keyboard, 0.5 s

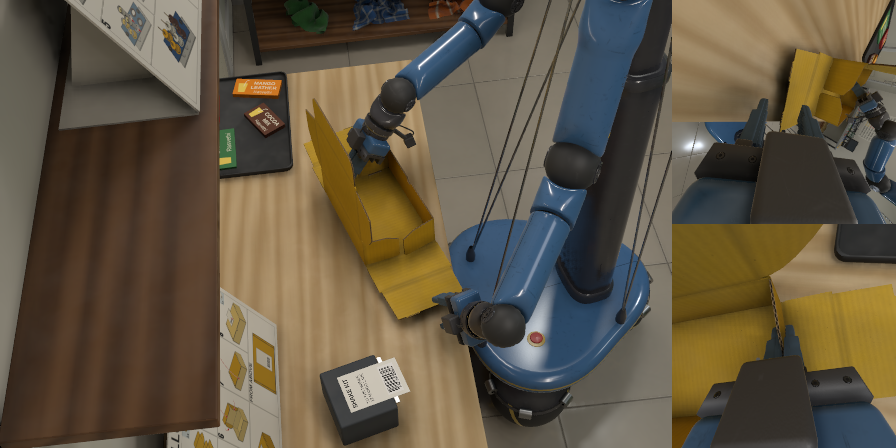R -99 1555 1379, -54 80 -26, -37 5 93, 6. L 90 1528 987, -39 69 60, -25 -71 65, 44. Base. Camera 1580, -6 78 62, 100 8 0

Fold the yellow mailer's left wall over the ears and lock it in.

R> a1 w3 k11 l4 x5 L> a10 f8 w24
